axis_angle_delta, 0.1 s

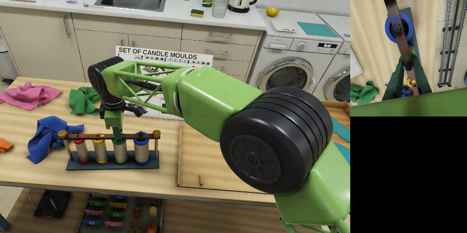R 1029 326 143, -1 -1 -100, -93 37 1, 25. Base. Camera 473 441 760, 63 -37 -68, -45 -89 8

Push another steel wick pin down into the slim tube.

position: 0.0 0.0 0.6
base: 0.0 0.0 0.0
